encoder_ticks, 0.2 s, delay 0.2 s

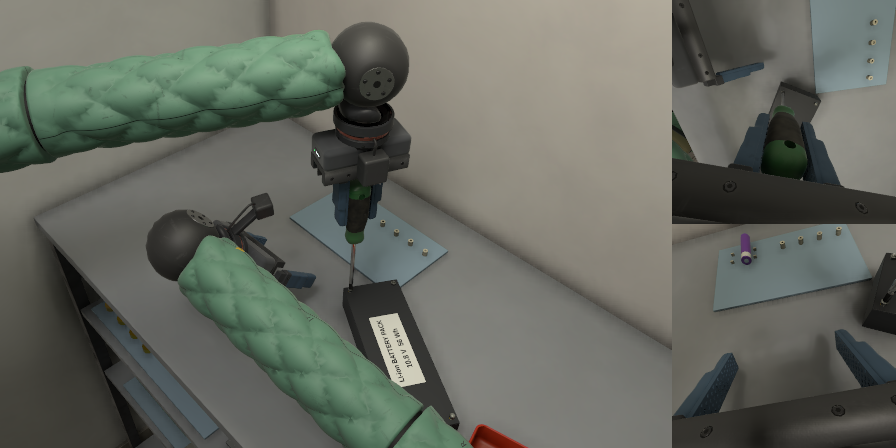R joints 38 20 -58 97 -8 -99 85, 827 -87 51, 61 -44 -66, -59 -81 0, 100. L joints 72 6 -78 80 69 -96 102, 797 -196 194, 1 1 -100, 51 -86 0, 31. Torso joints 843. Base. Camera 208 -237 698, 74 8 -67, 14 -99 4
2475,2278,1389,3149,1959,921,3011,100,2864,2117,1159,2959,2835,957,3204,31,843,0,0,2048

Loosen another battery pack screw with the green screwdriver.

2475,2278,1390,3149,1960,921,3011,100,2859,2114,1164,2954,2835,951,3240,0,843,0,0,2048
